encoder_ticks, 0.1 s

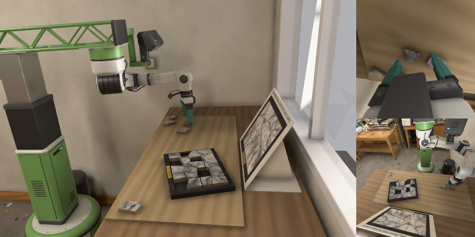R joints -101 77 89 108 -78 -95 -29, 621 297 67, 0 -1 -100, 38 -92 1, 81. Torso joints 435. Base. Camera 809 -1148 605, -16 92 -35, 99 14 -7
898,2920,3061,3276,1161,969,1723,81,435,0,0,2048

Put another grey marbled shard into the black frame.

893,2921,3060,3269,1163,970,1734,81,435,0,0,2048
